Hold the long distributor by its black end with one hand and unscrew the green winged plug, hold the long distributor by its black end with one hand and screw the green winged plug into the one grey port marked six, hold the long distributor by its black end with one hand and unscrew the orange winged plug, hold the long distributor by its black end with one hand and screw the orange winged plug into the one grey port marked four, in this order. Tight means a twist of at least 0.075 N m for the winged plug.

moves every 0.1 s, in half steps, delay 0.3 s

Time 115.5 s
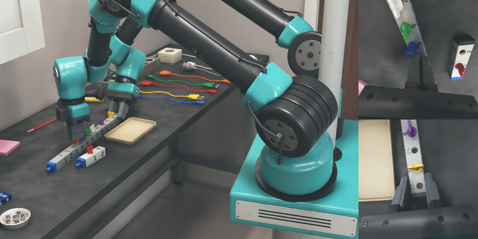C523 R447674657475578443408500540025 L424668607500600500553500415002

L500502500499606498500
L500502500500606500500
L500502500500596500500
L500502500500582500500
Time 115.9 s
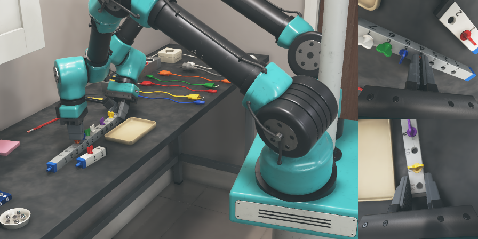C523 R447674657475578443408500540025 L424668607500600500478500403002

L500500500500558500500
L500500500500530500512
L500500500500512500500
hold
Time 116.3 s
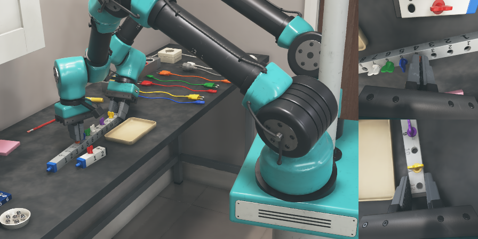C523 R447674657475578443408500540025 L424668607500600500422500437002

L500500500
hold
L500492500
L500482500500496500500
L500482500500464500500
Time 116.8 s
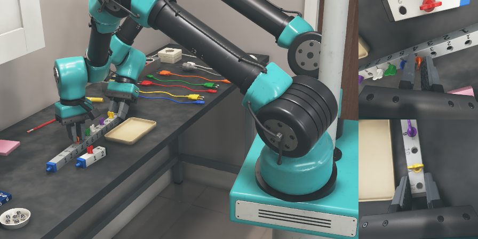C523 R447674657475578443408500540025 L424668607500600500417500445014

L500492500500424500500
L500500500500402500500
L500500500500394500500
L500500500500394500500
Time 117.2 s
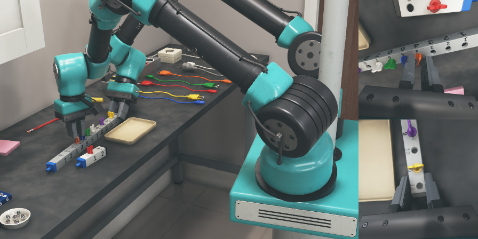C523 R447674657475578443408500540025 L424666607500600500429500430014

L498500501500396500500
L500500500500396500500
L500500500500394500500
L500500500500394500500
